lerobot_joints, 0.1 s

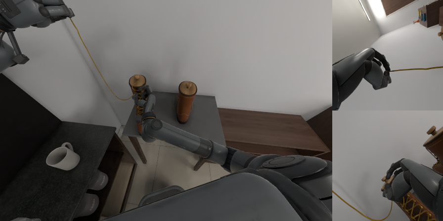R joints 17 24 -46 121 117 62 -25, 575 2 271, 83 54 10, 50 -83 25, 4, tips 17 32 108, 25 60 109, 6 44 75, -13 40 67. L joints 61 76 -46 90 3 50 32, 615 137 569, 71 -69 -13, 59 68 -43, 0, tips 17 -40 107, 24 -50 109, 6 -45 66, -13 -42 58. Torso joints 634. Base. Camera 124 -20 629, 62 -17 -76, -27 -96 0
{"right_j1.pos": 16.8, "right_j2.pos": 24.1, "right_j3.pos": -45.9, "right_j4.pos": 120.8, "right_j5.pos": 116.6, "right_j6.pos": 62.3, "right_j7.pos": -25.5, "right_grip.pos": 4, "right_thumb_x.pos": 17.2, "right_thumb_y.pos": 32.1, "right_thumb_z.pos": 107.6, "right_index_x.pos": 25.1, "right_index_y.pos": 60.3, "right_index_z.pos": 109.2, "right_middle_x.pos": 5.6, "right_middle_y.pos": 43.9, "right_middle_z.pos": 74.8, "right_ring_x.pos": -13.1, "right_ring_y.pos": 40.0, "right_ring_z.pos": 66.9, "left_j1.pos": 60.7, "left_j2.pos": 76.1, "left_j3.pos": -45.6, "left_j4.pos": 90.4, "left_j5.pos": 3.2, "left_j6.pos": 49.6, "left_j7.pos": 31.7, "left_grip.pos": 0, "left_thumb_x.pos": 16.9, "left_thumb_y.pos": -39.9, "left_thumb_z.pos": 107.4, "left_index_x.pos": 24.2, "left_index_y.pos": -49.9, "left_index_z.pos": 108.8, "left_middle_x.pos": 5.6, "left_middle_y.pos": -44.9, "left_middle_z.pos": 65.6, "left_ring_x.pos": -13.5, "left_ring_y.pos": -42.1, "left_ring_z.pos": 57.8, "t1.pos": 633.6, "forward.pos": 0.0, "left.pos": 0.0, "turn_left.pos": 0.0}

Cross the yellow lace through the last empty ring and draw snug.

{"right_j1.pos": 19.5, "right_j2.pos": 27.0, "right_j3.pos": -43.9, "right_j4.pos": 120.9, "right_j5.pos": 121.5, "right_j6.pos": 54.9, "right_j7.pos": -22.5, "right_grip.pos": 4, "right_thumb_x.pos": 17.3, "right_thumb_y.pos": 32.3, "right_thumb_z.pos": 107.9, "right_index_x.pos": 25.3, "right_index_y.pos": 60.1, "right_index_z.pos": 108.5, "right_middle_x.pos": 5.6, "right_middle_y.pos": 43.0, "right_middle_z.pos": 74.1, "right_ring_x.pos": -13.4, "right_ring_y.pos": 40.0, "right_ring_z.pos": 66.3, "left_j1.pos": 57.3, "left_j2.pos": 74.2, "left_j3.pos": -46.9, "left_j4.pos": 92.3, "left_j5.pos": 1.0, "left_j6.pos": 47.9, "left_j7.pos": 28.7, "left_grip.pos": 0, "left_thumb_x.pos": 17.6, "left_thumb_y.pos": -43.5, "left_thumb_z.pos": 105.7, "left_index_x.pos": 24.3, "left_index_y.pos": -46.0, "left_index_z.pos": 106.4, "left_middle_x.pos": 5.6, "left_middle_y.pos": -44.4, "left_middle_z.pos": 65.9, "left_ring_x.pos": -13.3, "left_ring_y.pos": -42.4, "left_ring_z.pos": 58.4, "t1.pos": 633.6, "forward.pos": 0.0, "left.pos": 0.0, "turn_left.pos": 0.0}
